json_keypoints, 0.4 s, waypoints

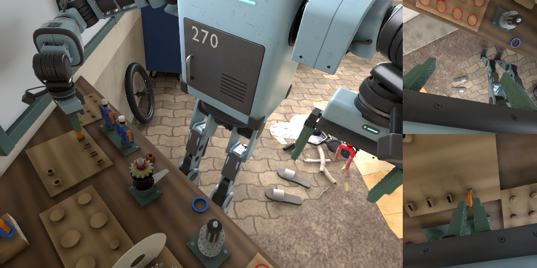R 412 -296 892, 0 0 -100, -14 -99 0, 13. L 307 380 1149, 0 0 -100, 0 -100 0, 110. Base. Camera 626 336 1427, -60 -40 -69, -62 78 8
{"right": {"points": [411.3, -296.6, 1012.3, 414.0, -279.9, 892.3, 409.4, -312.6, 892.2]}, "left": {"points": [306.4, 380.4, 1268.9, 306.6, 315.3, 1148.9, 306.4, 445.3, 1148.9]}, "base": [0.0, 0.0, 0.000]}

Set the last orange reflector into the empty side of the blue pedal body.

{"right": {"points": [411.1, -296.2, 1003.0, 414.1, -279.8, 883.0, 409.1, -312.5, 882.9]}, "left": {"points": [306.6, 380.3, 1268.8, 306.7, 315.3, 1148.8, 306.5, 445.3, 1148.8]}, "base": [0.1, -0.1, 0.000]}
